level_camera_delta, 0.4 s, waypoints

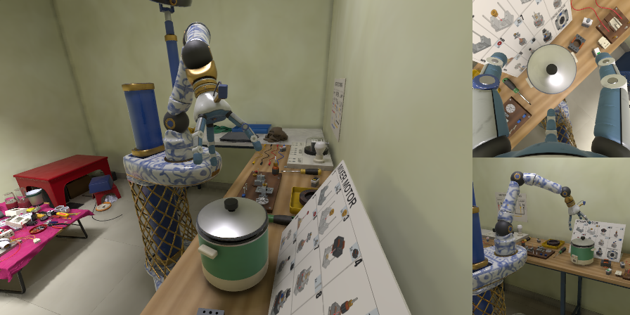R -38 157 466, 21 89 -41, -97 24 0, 142, tips 0 -82 147, 71 41 147, -71 41 147. Base. Camera 467, -2 33 94, 100 5 0

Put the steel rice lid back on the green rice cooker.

done
